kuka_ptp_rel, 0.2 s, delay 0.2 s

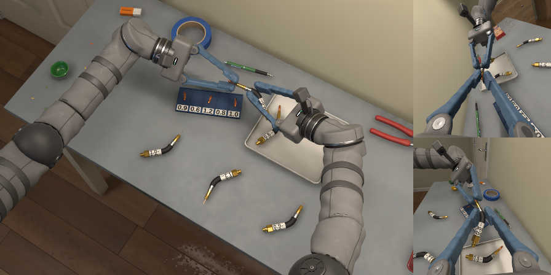R joints 84 13 -121 36 -1 62 -133, 754 2 152, 22 91 -35, 97 -16 18, 13. L joints 58 10 -19 33 -110 92 -162, 746 65 156, 20 -95 -24, -70 3 -71, 4. Camera 233 -225 1177, 32 24 -92, 53 -85 -3

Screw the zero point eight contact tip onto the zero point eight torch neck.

R: GRIP(0.0)
L: GRIP(15.2)
